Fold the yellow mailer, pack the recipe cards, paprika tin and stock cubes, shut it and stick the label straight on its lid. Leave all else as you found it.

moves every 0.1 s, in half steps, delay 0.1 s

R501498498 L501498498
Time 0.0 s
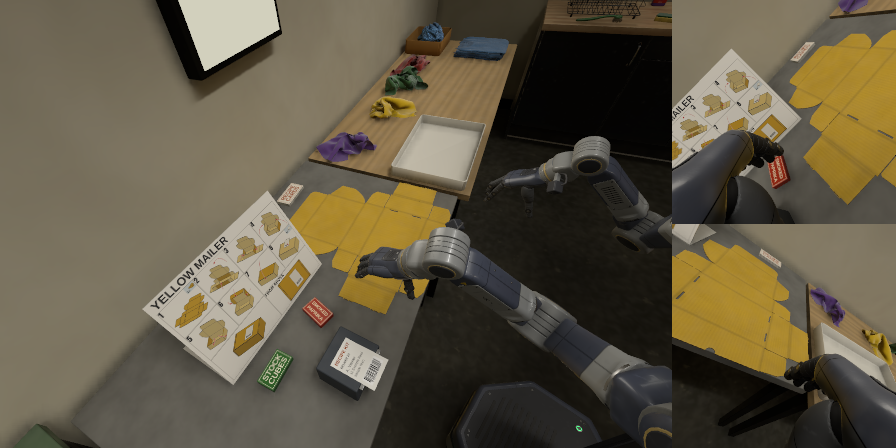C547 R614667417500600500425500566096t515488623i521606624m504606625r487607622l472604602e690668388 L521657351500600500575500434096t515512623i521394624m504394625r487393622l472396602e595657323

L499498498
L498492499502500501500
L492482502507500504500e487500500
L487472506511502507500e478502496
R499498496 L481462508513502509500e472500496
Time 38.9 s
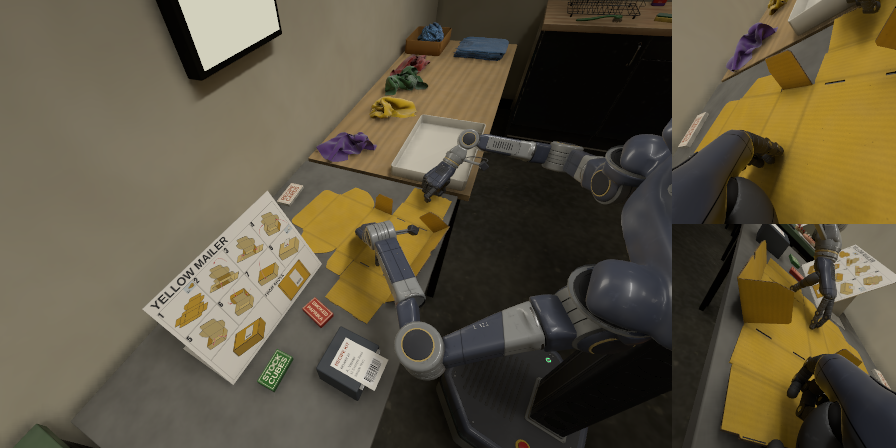C547 R575702466485599498423487437029t516514609i517574608m506543574r490540566l479539560e674665468 L517706414498600504518504402096t512514621i521394624m503396625r487393622l472396602e532658310

R460424443t501509496e472460517 Lt506494502
R454430439498500501500t501507498e462466513
R451436435497500503500t501501500e457468511 Lt507494502m502504502
R450450430497500505500t500498502e454472508 Lm501504501
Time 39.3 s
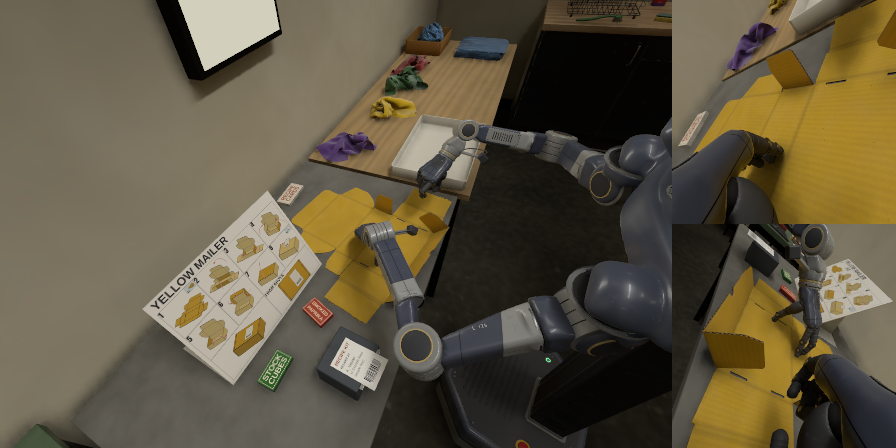C547 R566686454485599496424486437020t517523605i517574608m506543574r490540566l479539560e668657471 L517706414498600504518504402096t513514621i521394624m505396625r487393622l472396602e532657310

R445468422493500506500e452488502 Lm501503501
R443486421492500509500e453504495 Lt507495501
R445506422491500511500t500499500e457520490
R449524428491500511500e464530486 Lm501503502
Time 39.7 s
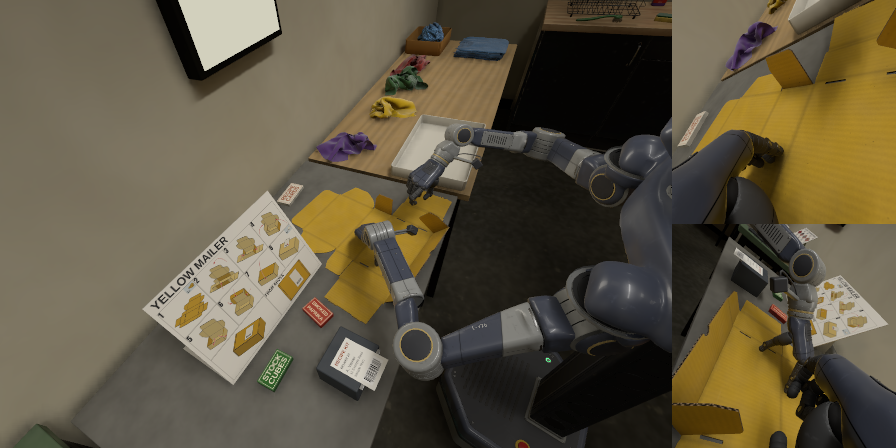C547 R554680437479598492425479438023t517521606i517574608m506543574r490540566l479539560e657653471 L517706414498600503517504402096t513514622i521394624m504395625r487393622l472396602e532657310

R456534438491500511500e470534484 Lt508495501m501503502
R464536448493500511500 Lm501503502
R478526467496502507500
R490512488 Lt508496501m500502502
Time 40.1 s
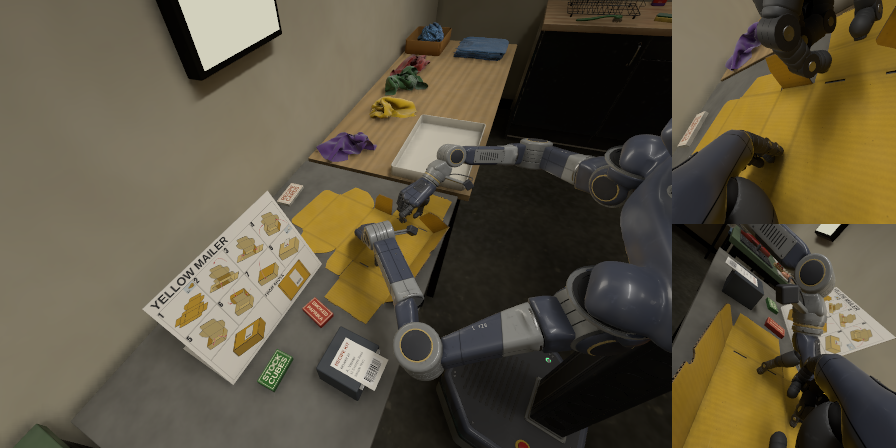C547 R545687423472595486426470439023t517521606i517574608m506543574r490540566l479539560e650661468 L517706414498600503517504402096t514513621i521394624m505394625r487393622l472396602e532657310

R498504501498500501500 Lt509496501
hold
hold
R501500502
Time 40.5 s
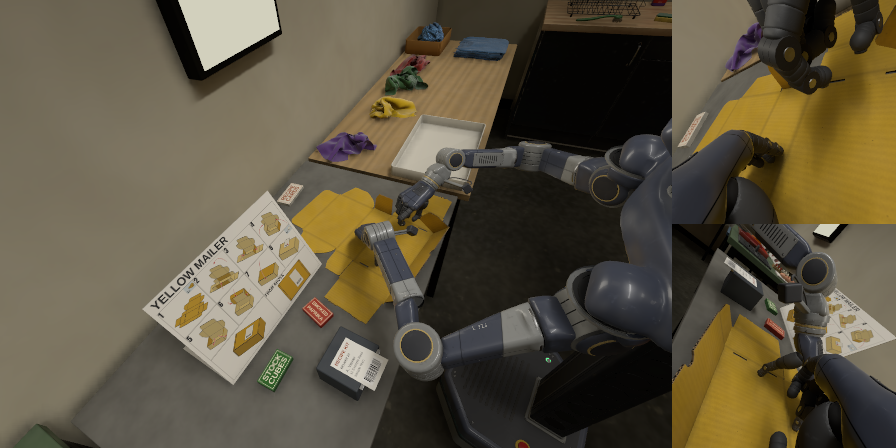C547 R545688423472595486427469440023t517521606i517574608m506543574r490540566l479539560e650662467 L517705414498600504517504401096t514513621i521394624m504395626r487393622l472396602e532657310

Lt510496501
Lm500501501
R501500504
hold
Lt511496501m500500501
R500502500
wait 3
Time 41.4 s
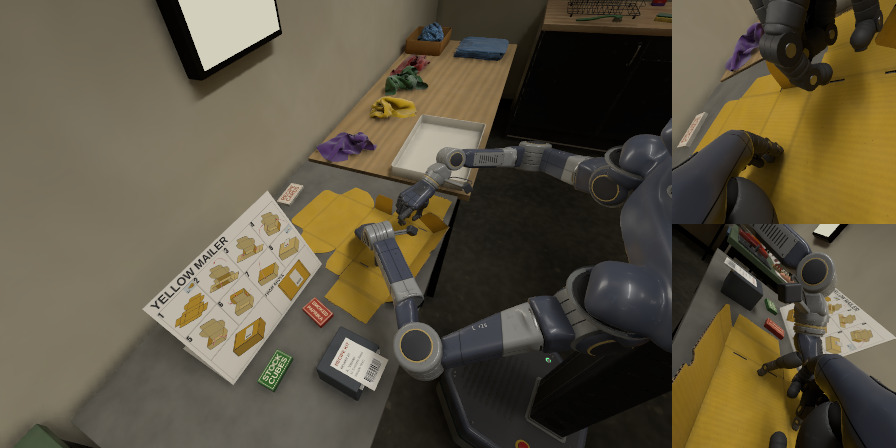C547 R545688424472595486426469440023t517521606i517574608m506543574r490540566l479539560e650662468 L517706414498600503516504401096t514513622i521394624m504395625r487393622l472396602e532657310

Lt511496501m500499501
hold
Lt512496501
hold
Lm499498501
hold
Lt512496501
hold
hold
Lt513496501m499497501
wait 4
Lm499496501
hold
hold
Lm499496500
hold
R505494511502500499500
R522474537507502494500 Lm499495500
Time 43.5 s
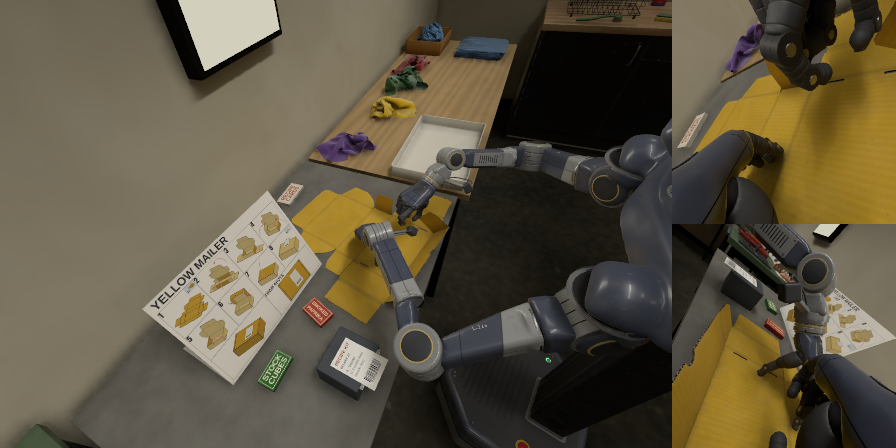C547 R545688423472595486427469440023t517521606i517574608m506543574r490540566l479539560e650662468 L517705414498600504516504401096t515513622i521394624m504394626r487393622l472396602e532657310

R539460561509504489500e527454521
R549468571509502487500e537458520
R552484576509502487500e541476513
R555500579507500489500e546488507
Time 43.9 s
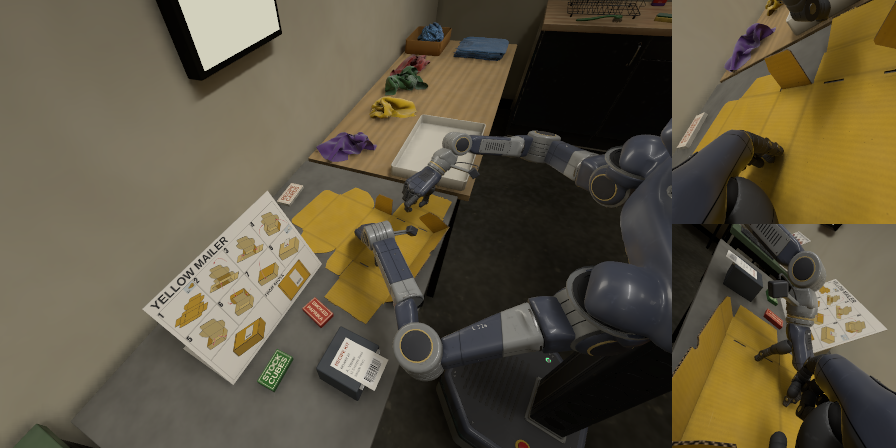C547 R553681435478597492424477439023t517521606i517574608m506543574r490540566l479539560e656655471 L517705414498600503516504401096t515513622i521394624m504394626r487393622l472396602e532657310

R557512579506500492500e549496504 Lm498495500
R555524578505500494500e546510499
R553536574e546520494 Lm498495499
R550548569501500498500e545524491
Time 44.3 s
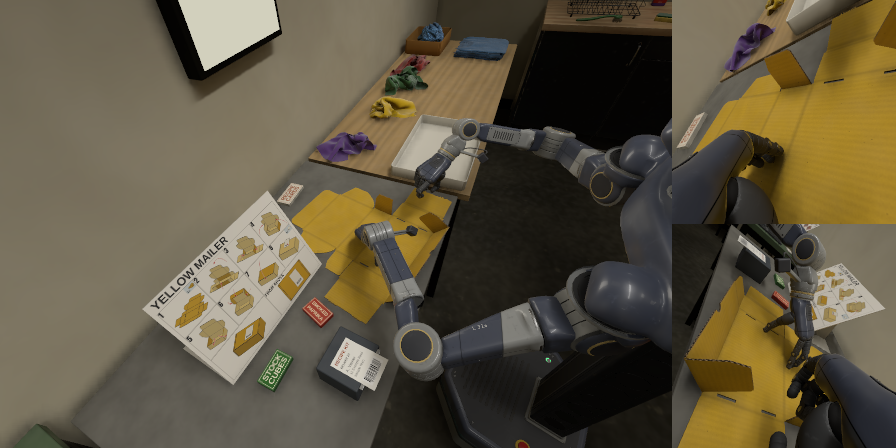C547 R565683452483599497422485439023t517521606i517574608m506543574r490540566l479539560e667654472 L517705414498600503516504401096t515513622i521394624m504394625r487393622l472396602e532657310

R546558563e536530487
R540562555e529532485
R532564545e521528487 Lt511496501m499496501
R522560531
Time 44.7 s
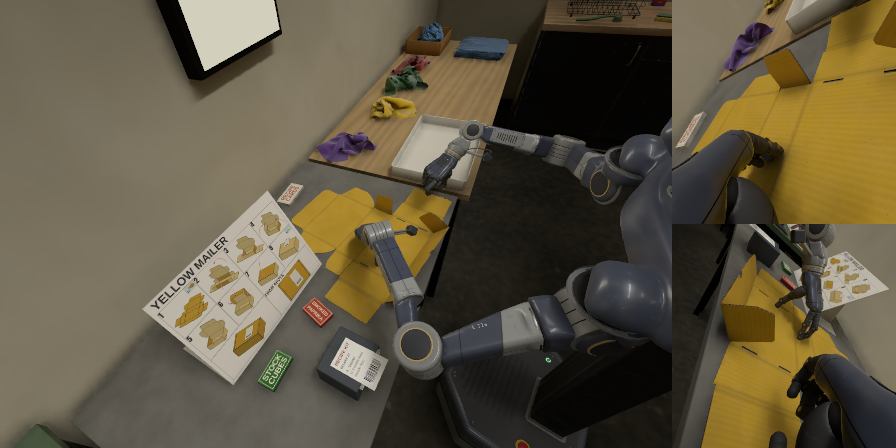C547 R576695466484599497422486439023t517521606i517574608m506543574r490540566l479539560e675661469 L517706414498600503516503401096t515513622i521394624m503393624r487393622l472396602e532657310

R512552517
R502542506 Lt510496501m500497501
R498532501
R498518499 Lt509496501
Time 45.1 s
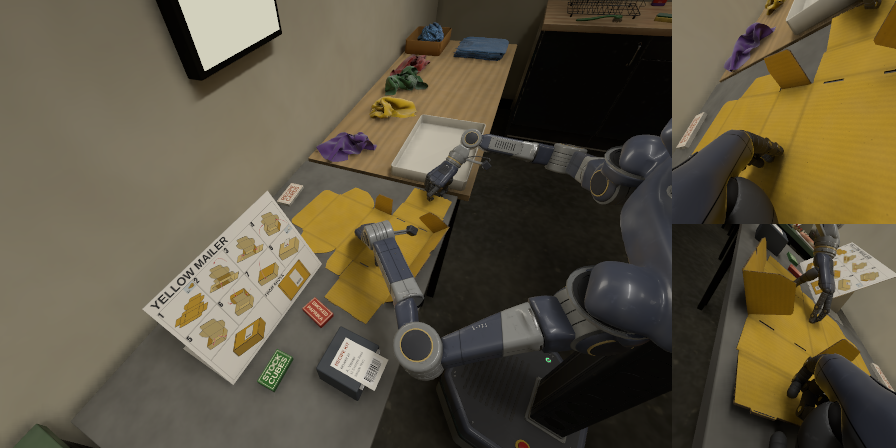C547 R579706470484599497422486439023t517521606i517574608m506543574r490540566l479539560e677666466 L517706414498600503516503401096t515513622i521394624m503393625r487393622l472396602e532657310

hold
hold
Ri500499500 Lt508496501
hold
Lt507496501
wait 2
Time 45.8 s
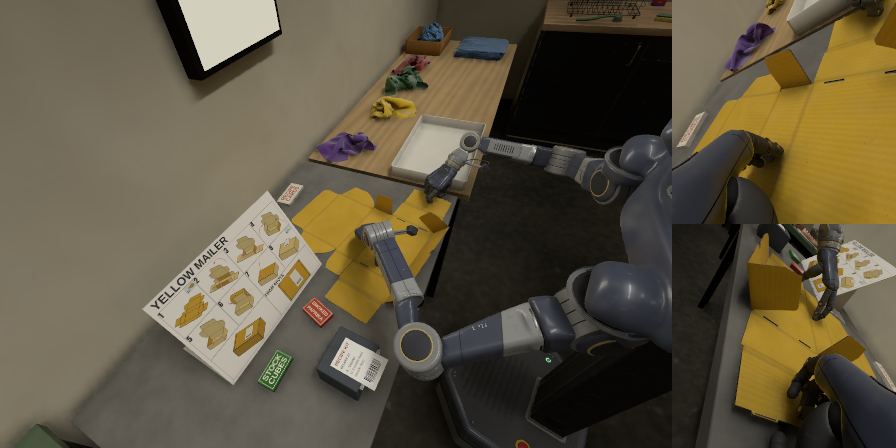C547 R579708470484599497422486439023t517521606i517573607m506543574r490540566l479539560e677668466 L517706414498600503517503401096t514513622i521394624m504393625r487393622l472396602e532657310

Lt507496501m500498501
R498502499
R494504493 Lt506496501
R490504486
R487504483i499501501 Lm501498500
R486500481
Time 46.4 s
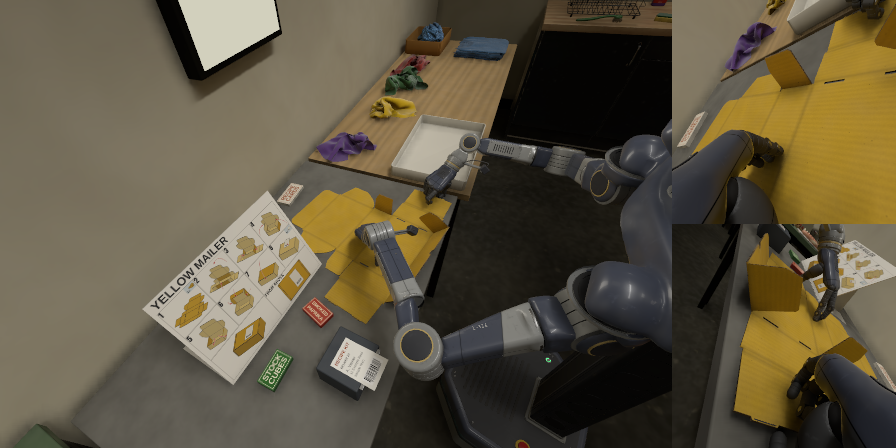C547 R578709469484599497422486439022t517521606i517573607m506543574r490540566l479539560e676668466 L517706414498600503517504401096t514513622i521394624m503393625r487393622l472396602e532657310

R483494478e493492504 Lt506496501
R480486475
R484468480 Lt505495501
R486450481i500500499 Lm501499501
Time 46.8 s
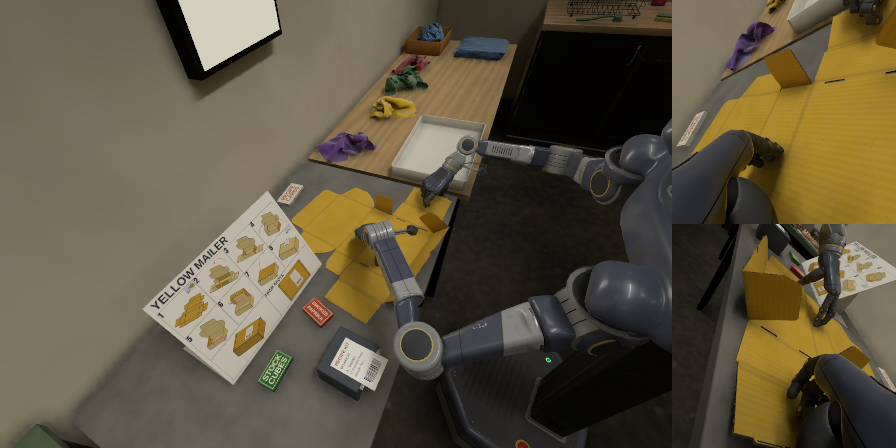C547 R574707464485599497422486439023t517520606i516574608m506543574r490540566l479539560e674667467 L517706414499600503517503402096t514513622i521394624m504393625r487393622l472396602e532657310

R482434476
R476426468e479458519 Lm502499501
R466426456e470454519
R459432446498500501500e460460514 Lm502500502
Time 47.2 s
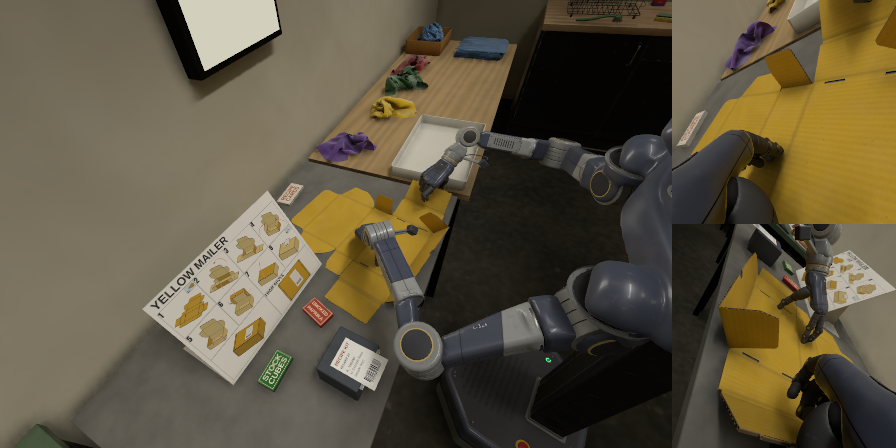C547 R570692458485599497422486439023t517520606i516574607m506543574r490540566l479539560e669658471 L517706414499600503517503402096t513513622i521394624m504393625r487393622l472396602e532657310

R451444435497500503500t499500500e457470509
R448458430495500506500e451480504
R444478425494500508500e449496499 Lm501500501
R440498424492500509500e450510492
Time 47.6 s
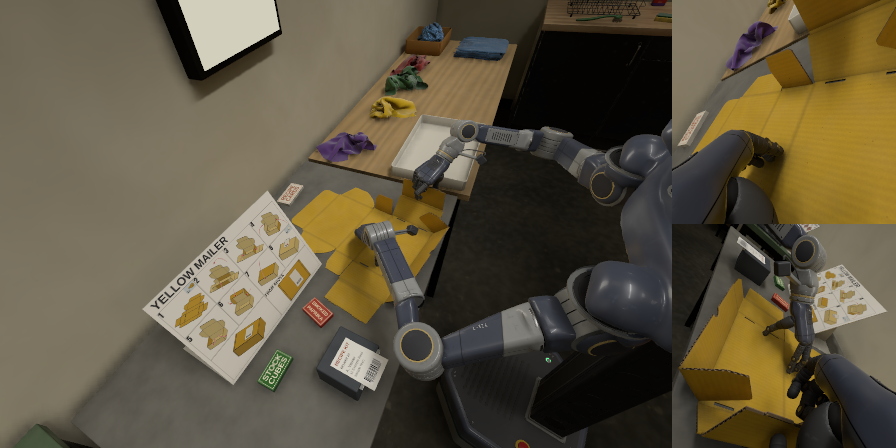C547 R561681445483598496423483439024t516519607i516574607m506543574r490541566l479539560e662653472 L517705414498600503518504402096t514513622i521394624m504393625r487393622l472396602e532657310

R442520426491500511500t501502499e454526487
R446538433489500512500t502503499e464536484
R456540444491500511500
R466538456493502511500t501501500 Lm501501501
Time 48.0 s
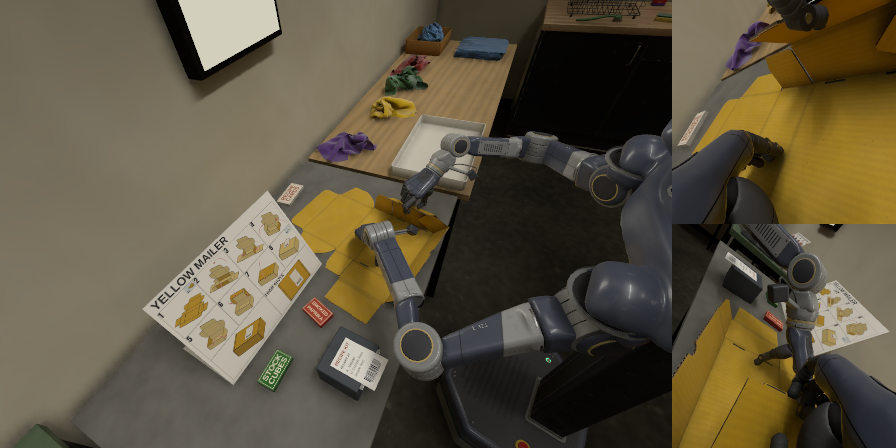C547 R548683429476596489424474440023t516521606i516574607m506544575r490540566l479539560e652657470 L517706414499600503518503402096t514513622i521394624m504393625r487393622l472396602e532657310

R482528474i500499500
R494514493t501500501i500498500
Ri500497499
hold
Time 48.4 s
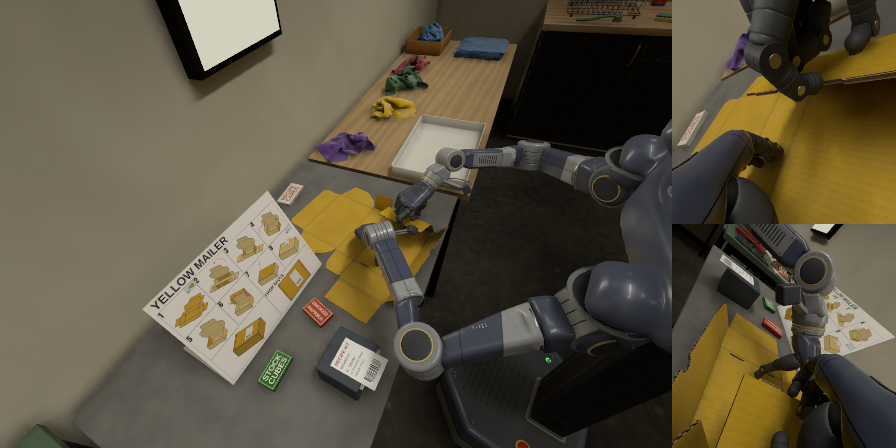C547 R543687422472595487425470441023t516521605i516575608m506544575r490540566l479539560e648661468 L517706414498600503517503402096t514513622i521394624m504393625r487393622l472396602e532657310

Ri501497499
R498482513500500500500t502499502i501496499 L507512496m501502501
R496442528501500498500e493464511 L507478494
R500418535504502493500i500497499e488436516 L504448480502496499500
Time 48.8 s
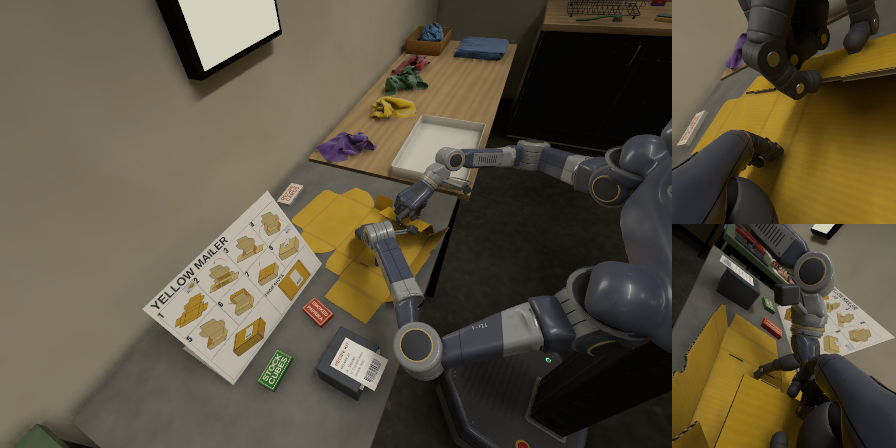C547 R543685423472595487425470441023t517521606i517574608m506544575r490540566l479539560e648660468 L517705414499600502517503402096t514511622i521394624m504391625r487393622l472396602e532657310

R514414531509504487500t500500501i500501500e488422516 L501428454504488501500t499502501m500501500
R515440516511514482500t499500500 L502430430507484502500t497503500
R504480501508528477500 L499438419507484502500t497503500m499499499
R495510491505538475500t499500499 L498444417507482502500e519484419
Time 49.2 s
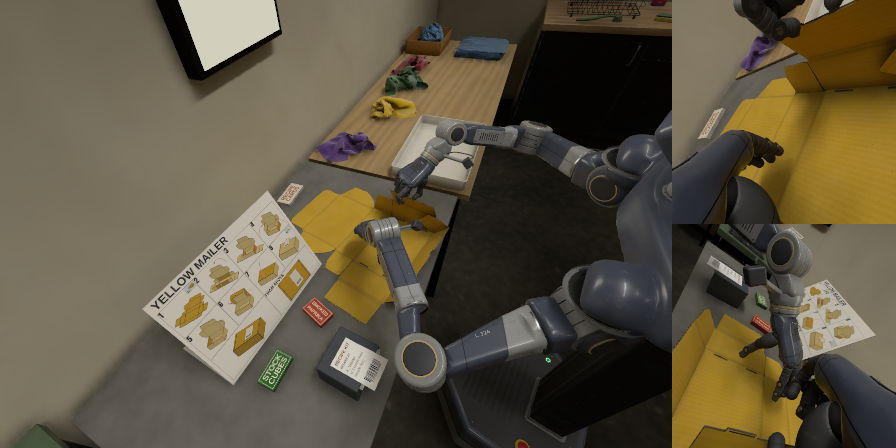C547 R545669430482598494418482446023t517520607i517572607m506544575r490540566l479539560e645642471 L517691403498600506526506404096t516511623i521394624m505394626r487393622l472396602e533652295

R492522488505542475500 L502450416506480500500e525482417
R495518489503532482500 L518462415504478501500
L539478415504476501500
R502500499500504500500 L554488417504476501500
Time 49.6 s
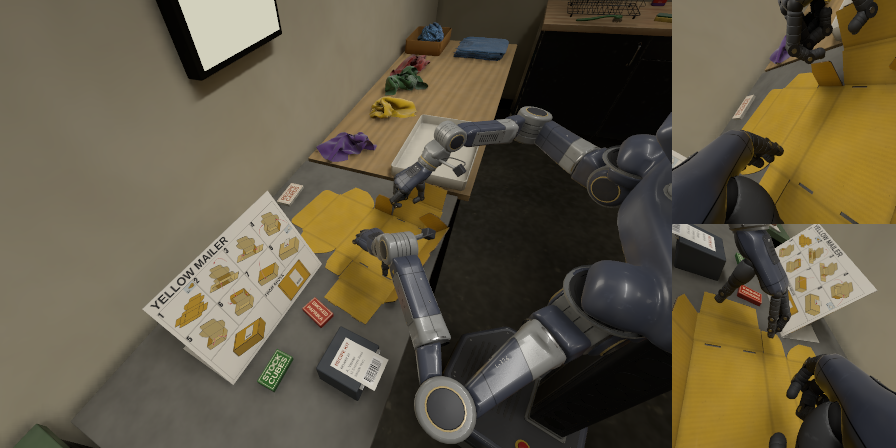C547 R543673428497600499405497468023t517520607i517573607m506544575r490540566l479539560e640634470 L519681384495599510541511409096t515512623i521394624m504394625r487393622l472396602e541650276

R502500501500502500500 L559492418502476501500e555510425
L544496439501482502500e541502450
L521498473500492500500
hold
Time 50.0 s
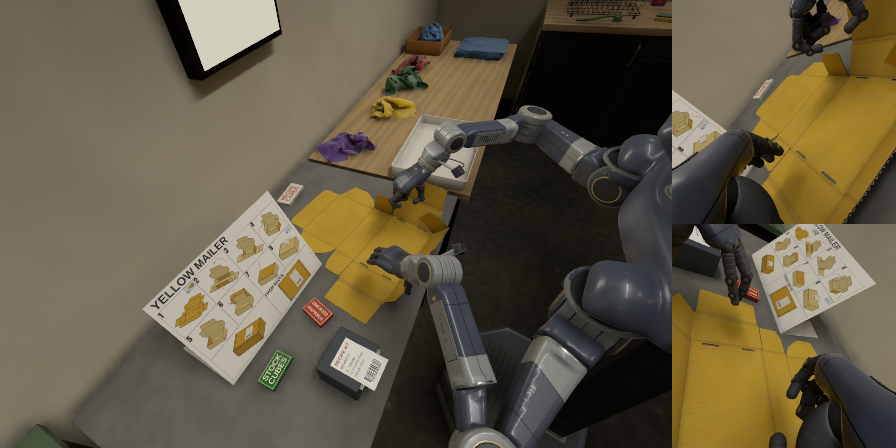C547 R544673428497600499405497469023t517520607i517573607m506544575r490540566l479539560e640634470 L529680370492599512553515417096t515512623i521394624m504394625r487393622l472396602e549652265

L501502502
hold
hold
R506498498
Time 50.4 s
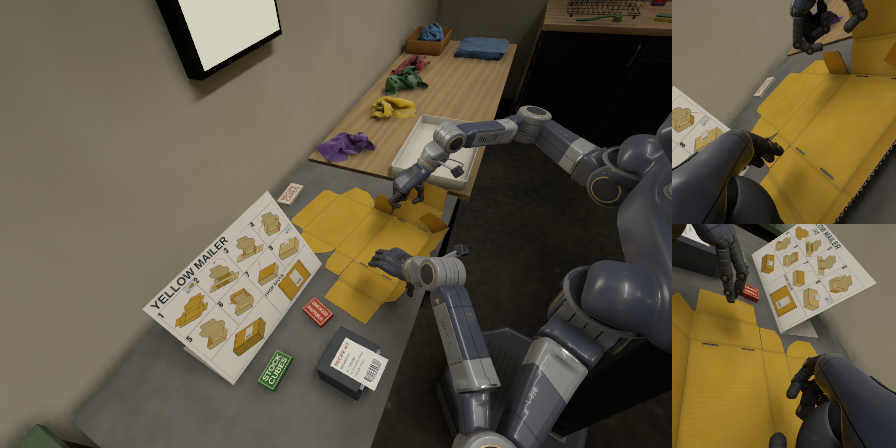C547 R543673428497600499405497469023t517520607i517573607m506544575r490540566l479539560e640634470 L529680369493599512554514417096t515512623i521394624m504394625r487393622l472396602e550652265

R508498498
hold
hold
hold
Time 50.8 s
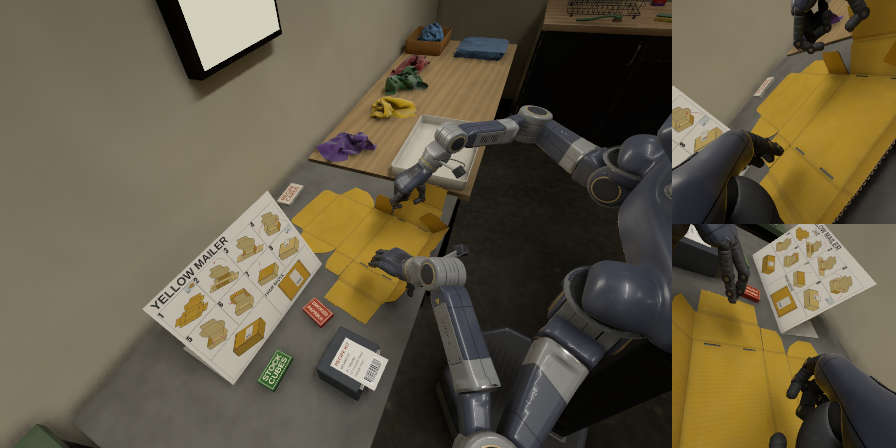C547 R544673428497600499405497469023t517520607i517573607m506544575r490540566l479539560e640634470 L529680369493599512554514417096t515512623i521394624m504394625r487393622l472396602e550652265

Li499500500m500504501
Li498500500m500523498r500516501l500505502
Li496500500m501551480r500544493l502529507
Li495500500m502555456r502562465l506558491
Lm502535456r503548448l507558463
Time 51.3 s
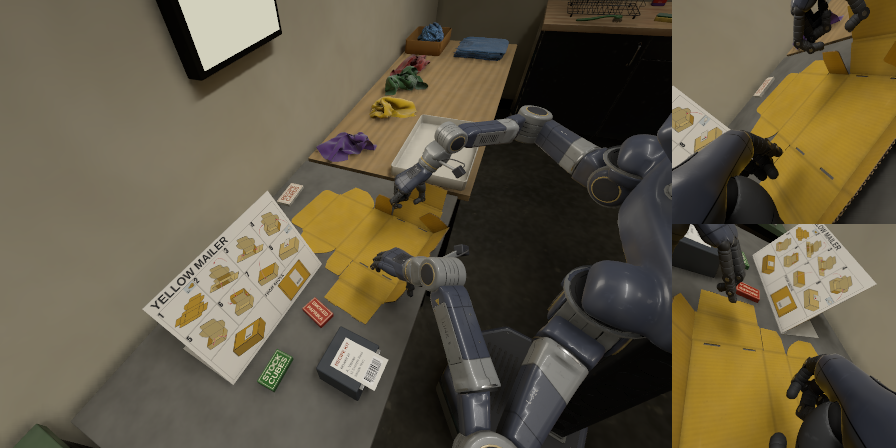C547 R544673428497600499405497469023t517520607i517573607m506544575r490540566l479539560e640634470 L529680369493599512554514417083t515512623i518395624m504434615r487425619l473415608e550652265

Lm501512473r502519457l505533455
Lr501503481l501507467
Lm500501495l500500489
Ri499501500 Lr500500498l501500498
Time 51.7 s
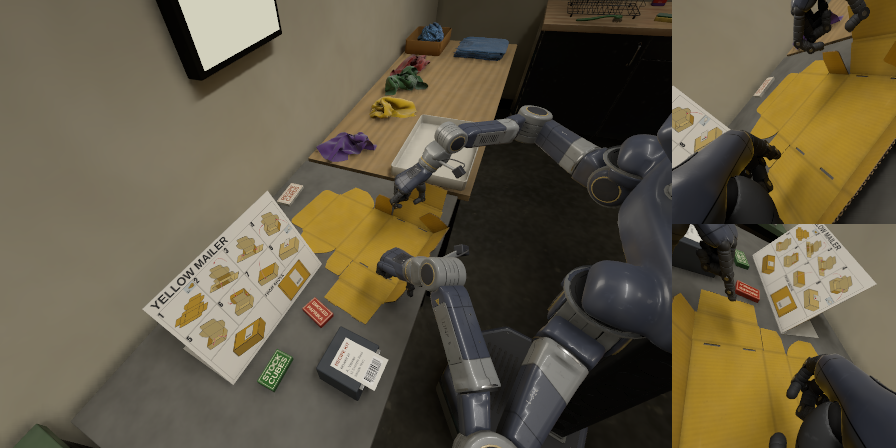C547 R544673428497600499405497469023t517520607i517573607m506544575r490540566l479539560e640634470 L529680369493599512554514417071t515512623i515396624m506456578r490459570l478461563e550652265

Rt500499502i499503504m500500502 Lr500499497l501500498
Rt501493511i500511513m499503517 Ll500499497
Rt502481517i503523517m499519539 Lr500500498l500500498
Rt500473514i504525512m500551546 Ll500500499
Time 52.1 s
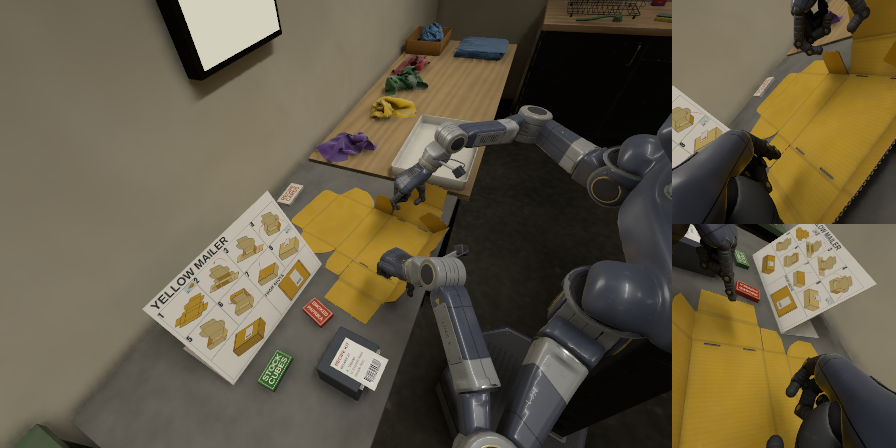C547 R544673428497600499405497469032t517516614i516581617m505544585r490540566l479539560e640634470 L529680369493599512554514417071t515512623i515396624m506456574r490459568l479461560e550652265

Rt498476505i505516504m501554532 Lr500501499
Rt498487500i504506500m501543511
Rt498494498i504504499m501520500
hold
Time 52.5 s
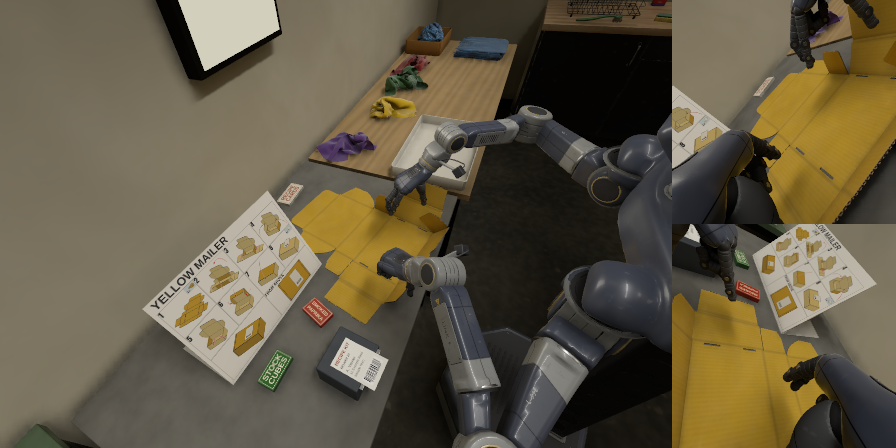C547 R544673428497600499405497469096t516489623i522603625m506601626r490540566l479539560e640634470 L529680369493599512554514417071t515512623i515396624m506456574r490460567l479461559e550652265

hold
Rt500499500
R502508499 L505502496t500493501i500507501
R502524499 L514508490t500489501i500512501
